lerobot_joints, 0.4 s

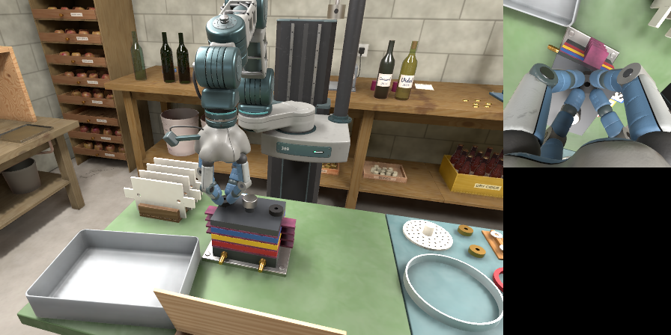R joints 48 -51 25 90 0 64 -157, 590 -100 148, 1 0 -100, -94 34 -1, 16, tips 0 -17 158, 18 0 157, 0 18 157, -17 0 158. Torso joints 546. Base. Camera 1117 77 510, -86 -19 -48, -22 98 1
{"j1.pos": 47.9, "j2.pos": -51.1, "j3.pos": 25.3, "j4.pos": 90.3, "j5.pos": 0.1, "j6.pos": 64.1, "j7.pos": -157.2, "grip.pos": 10, "thumb_x.pos": 0.0, "thumb_y.pos": -17.5, "thumb_z.pos": 157.5, "index_x.pos": 17.7, "index_y.pos": 0.0, "index_z.pos": 157.2, "middle_x.pos": 0.0, "middle_y.pos": 17.8, "middle_z.pos": 157.3, "ring_x.pos": -17.5, "ring_y.pos": 0.0, "ring_z.pos": 157.6, "t1.pos": 546.3, "forward.pos": 0.0, "left.pos": 0.0, "turn_left.pos": 0.0}

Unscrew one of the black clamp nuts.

{"j1.pos": 47.1, "j2.pos": -50.3, "j3.pos": 24.1, "j4.pos": 89.1, "j5.pos": 0.2, "j6.pos": 67.0, "j7.pos": -156.3, "grip.pos": 28, "thumb_x.pos": 0.0, "thumb_y.pos": -33.5, "thumb_z.pos": 157.6, "index_x.pos": 33.7, "index_y.pos": 0.0, "index_z.pos": 158.2, "middle_x.pos": 0.0, "middle_y.pos": 31.8, "middle_z.pos": 157.3, "ring_x.pos": -32.3, "ring_y.pos": 0.0, "ring_z.pos": 157.7, "t1.pos": 545.9, "forward.pos": 0.0, "left.pos": 0.0, "turn_left.pos": 0.0}
